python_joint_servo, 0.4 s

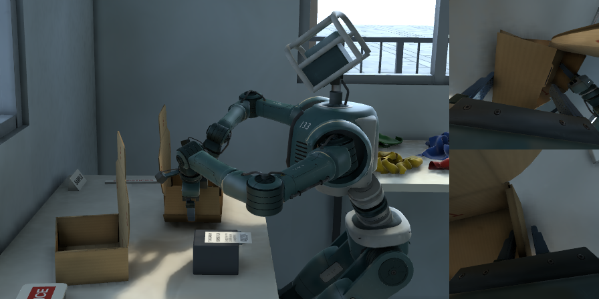R joints 98 50 -105 122 -115 73 -104, 462 -181 26, 41 0 -91, 2 -100 0, 30. L joints 76 51 -74 108 -74 67 -128, 443 99 78, 1 -62 -79, 0 -79 62, 110. Torso joints 252. Base. Camera 336 2011 668, 1 -97 -22, -100 -1 1
right.servo_j([1.705, 0.874, -1.835, 2.126, -1.999, 1.267, -1.815])
right.gripper.move(0.030)
left.servo_j([1.335, 0.896, -1.289, 1.882, -1.294, 1.162, -2.231])
left.gripper.move(0.110)
torso.move(0.252)
base.move(0.000, 0.000, 0.000)

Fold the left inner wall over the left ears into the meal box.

right.servo_j([1.697, 0.875, -1.841, 2.129, -2.019, 1.258, -1.807])
left.servo_j([1.431, 0.773, -1.306, 1.861, -1.317, 1.199, -2.091])
left.gripper.move(0.096)
torso.move(0.251)
